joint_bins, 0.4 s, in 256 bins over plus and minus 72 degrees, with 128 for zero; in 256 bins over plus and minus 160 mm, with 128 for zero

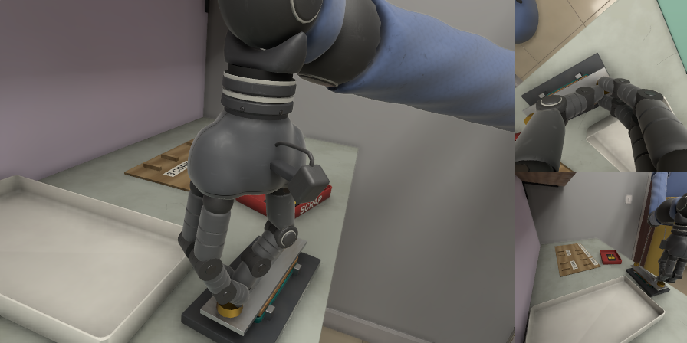R joints 32 -12 -9 70 -25 -104 14, 879 42 84, 1 0 -100, 92 40 1, 0, tips 0 -7 175, 15 5 177, -15 5 177. Torso joints 930. Base. Camera 919 308 318, -16 -91 -39, -99 13 11

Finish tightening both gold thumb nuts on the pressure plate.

128 128 127 126 128 130 128 0 128 128 128 128 128 128 128 127 128 128 128 128 128
